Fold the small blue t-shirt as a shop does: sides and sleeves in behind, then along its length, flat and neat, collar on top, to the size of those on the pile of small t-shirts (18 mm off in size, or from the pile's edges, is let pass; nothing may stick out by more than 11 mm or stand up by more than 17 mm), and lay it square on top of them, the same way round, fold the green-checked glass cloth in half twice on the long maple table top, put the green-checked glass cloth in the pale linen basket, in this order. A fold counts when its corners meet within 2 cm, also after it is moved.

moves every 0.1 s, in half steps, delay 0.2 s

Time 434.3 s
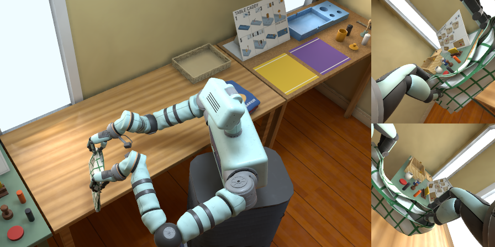C546 R425812507470595494407469481002t512526606i522539604m504542606e477830564 L432816467470595494593531519003t514474605i518459605m504458606e500794408

R507496499 L504496499500502500500
hold
hold
R501496501
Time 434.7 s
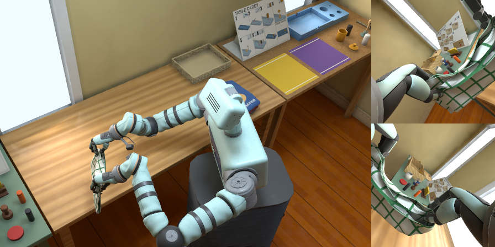C546 R426811506470595495406469483002t512526606i522539604m504542606e477831561 L433815466470595495594531517003t514474605i518459605m504458606e501794406

hold
hold
hold
R503496503 L501496504
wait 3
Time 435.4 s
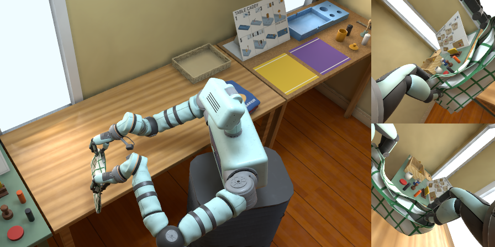C546 R426811506470595495406469483002t512526606i522539604m504542606e477831561 L432815466470595495594531516003t514474605i518459605m504458606e501794406

Re494490514
Re483472537
Re475454553 L503498500
Re475446556
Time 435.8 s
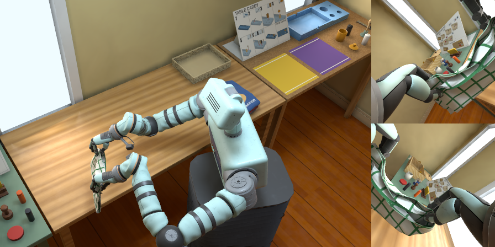C546 R426811506470595495406469483002t512526606i522539604m504542606e477830562 L432815466470595495594531516003t514474605i518459605m504458606e501794406

Re481450547
hold
hold
hold
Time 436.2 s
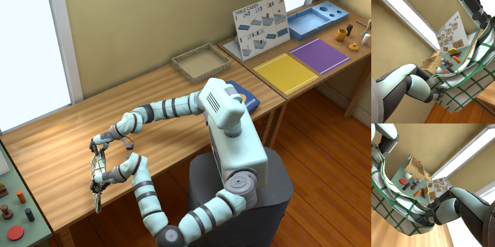C546 R426812506469595495406469483002t512526606i522539604m504542606e472819573 L432815466470595495594531516003t514474605i518459605m504458606e501794406

hold
B498498496
B493495486
B485490472
B478485459
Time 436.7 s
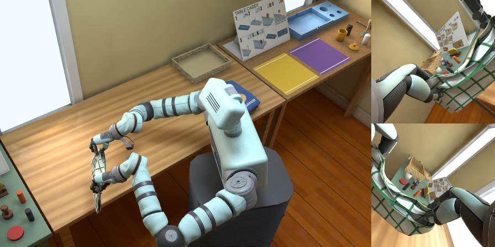C546 R426812507470595495406469483002t512526606i522539604m504542606e472819574 L432816467470595495594531516003t514474605i518459605m504458606e501794407

B472482448
B468479439
B464477432
B462476429
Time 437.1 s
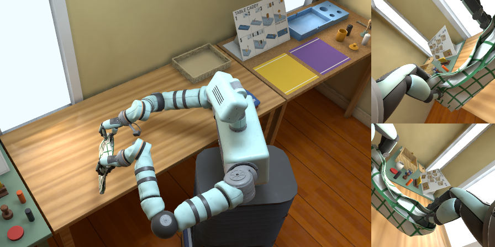C546 R435812532469595498405469495002t512526606i521539604m504542606e489819593 L436815491469595499595531505003t514474605i518459605m504458606e497794423

B461475428
B463476430
Rt503522493 B466478435
B470480443
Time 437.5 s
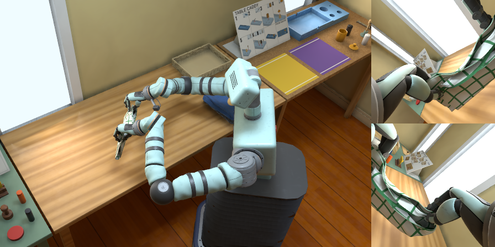C546 R458811574470595505406469515002t511526606i521539604m504542606e523819622 L450815534470595505594531484003t515474605i518459605m504459605e495794455

B475484453
Rm500492496 B481488465
Ri495492496 B489492479
B496496491
